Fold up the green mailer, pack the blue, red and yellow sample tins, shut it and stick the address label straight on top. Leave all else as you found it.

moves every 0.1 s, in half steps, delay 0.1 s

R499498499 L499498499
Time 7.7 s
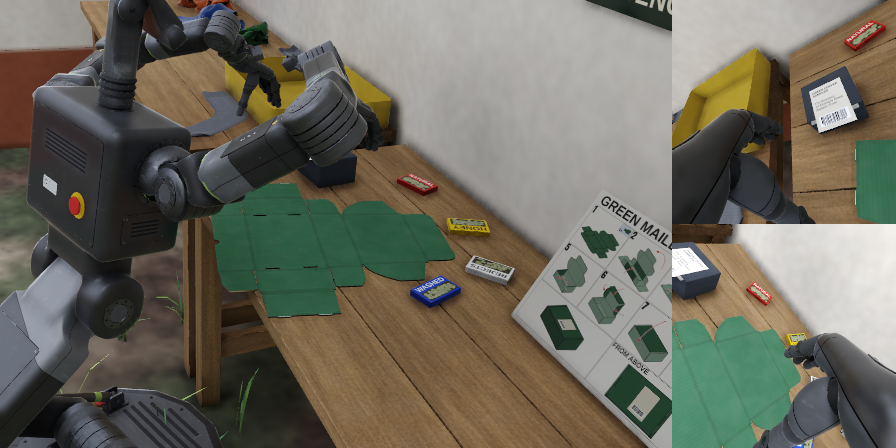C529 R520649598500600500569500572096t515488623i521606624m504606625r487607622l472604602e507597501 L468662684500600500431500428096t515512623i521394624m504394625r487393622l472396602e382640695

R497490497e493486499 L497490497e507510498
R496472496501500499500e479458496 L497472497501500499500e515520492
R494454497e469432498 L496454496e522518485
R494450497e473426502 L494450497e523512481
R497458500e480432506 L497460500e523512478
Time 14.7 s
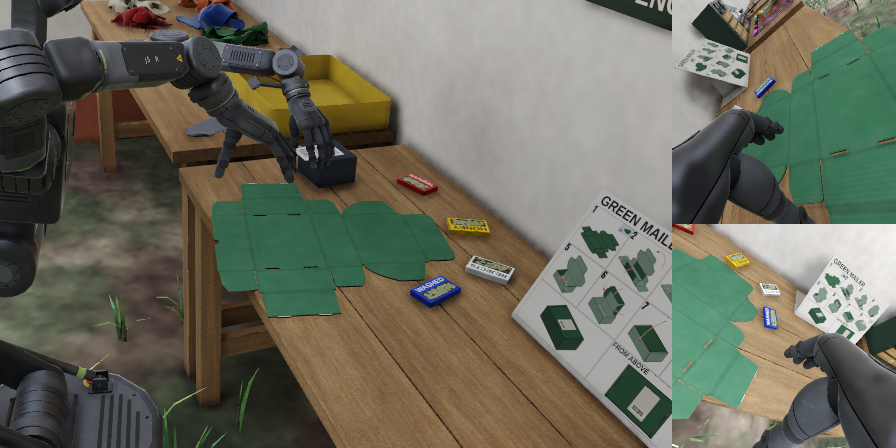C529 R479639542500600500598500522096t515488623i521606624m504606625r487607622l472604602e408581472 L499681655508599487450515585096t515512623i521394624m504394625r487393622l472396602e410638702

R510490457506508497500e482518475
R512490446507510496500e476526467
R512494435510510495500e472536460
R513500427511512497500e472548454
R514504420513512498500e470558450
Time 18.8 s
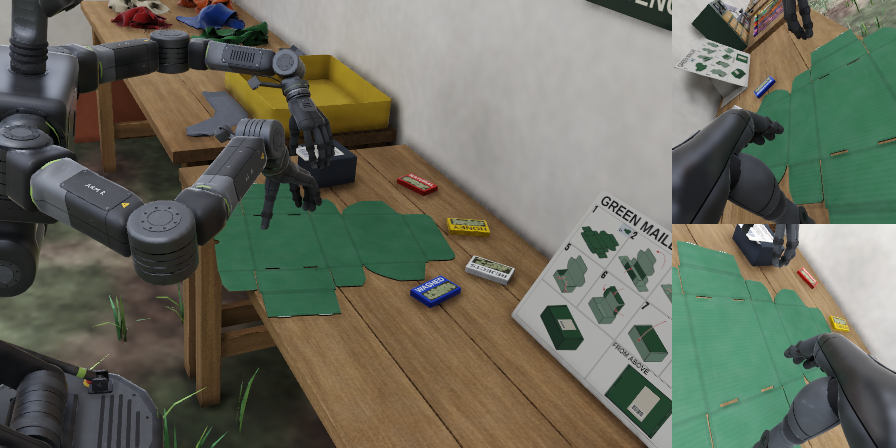C529 R492676575500600500555500583096t515488623i521606624m504606625r487607622l472604602e452641482 L499680655508599487450515585096t515512623i521394624m504394625r487393622l472396602e410639702

Le504542493
L499498499e505542491
Le505542489
Le507542487
Le508540486
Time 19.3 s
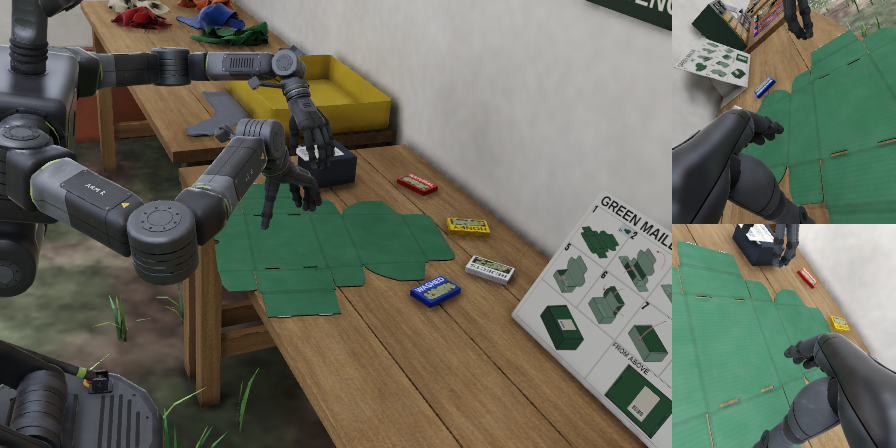C529 R492675575500600500555500583096t515488623i521606624m504606625r487607622l472604602e452641482 L499680655508599487450515585096t515512623i521394624m504394625r487393622l472396602e411649700

Le508536486
hold
hold
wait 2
Ri498500500m500487500r500495501
Ri496500500m500461491r500472499l501485506
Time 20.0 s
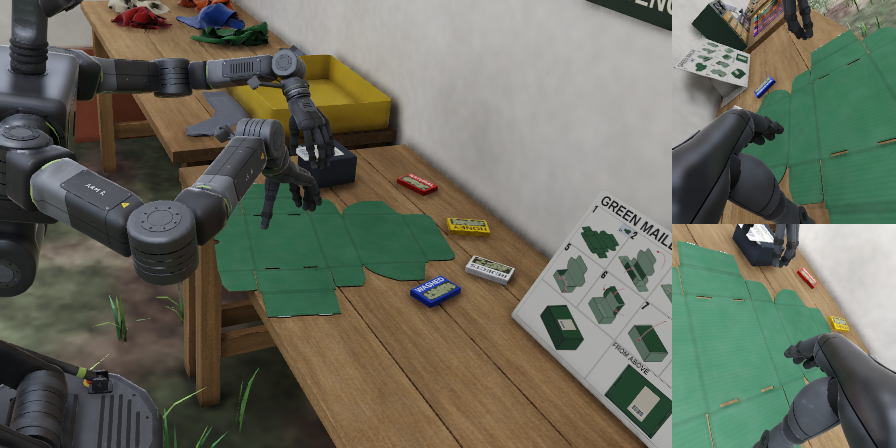C529 R492676575500600500555500583096t515488623i521606624m504606625r487607622l472604602e452641482 L499680655508599487450515585096t515512623i521394624m504394625r487393622l472396602e412654698

Ri495500500m501443468r501440477l505454502
Rm502453453r502441452l507437478
Ri498500500m502476459r505465447l506452454
Rr502492467l504480457
hold
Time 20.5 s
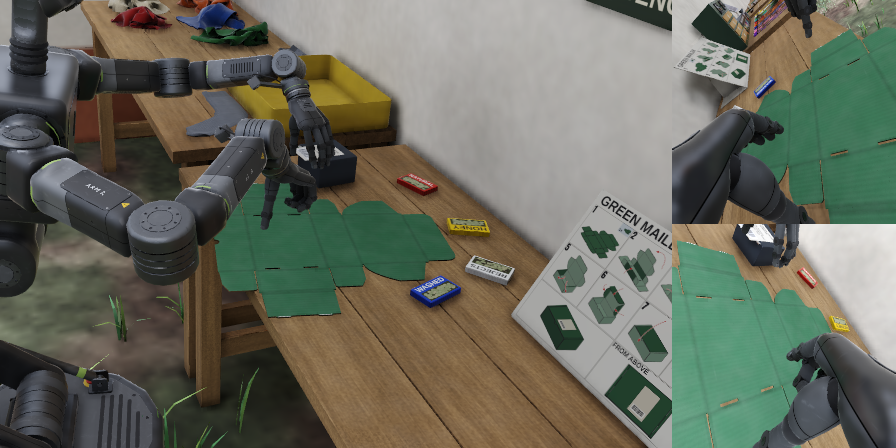C529 R492676575500600500555500583071t515488623i516604624m506544578r490540573l478537574e452641482 L499680655508599487450515585096t515512623i521394624m504394625r487393622l472396602e412654698

Rr500500497l501500496
Rl501500498
Li499500500m500513500r500505501
Rl500501498 Li497500500m500539491r500528499l501515506
Li495500500m501557468r501560478l505546502
Li495500500m502547454r502559452l507563478
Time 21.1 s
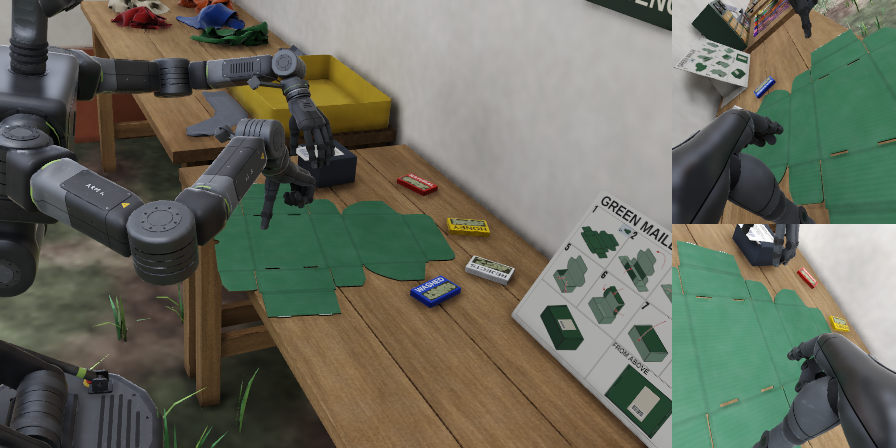C529 R492676575500600500555500583072t515488623i516605624m506543574r490540566l479538560e452641482 L499680655508599487450515585090t515512623i519394624m504421621r487411622l473404606e412654698

Lm502524459r503535447l506548454
Lr502509466l503520458
Ll500500479
Lm500500498r500500497l500498494
R498504514 L501500501500500497500t500496501i500510502l501500497
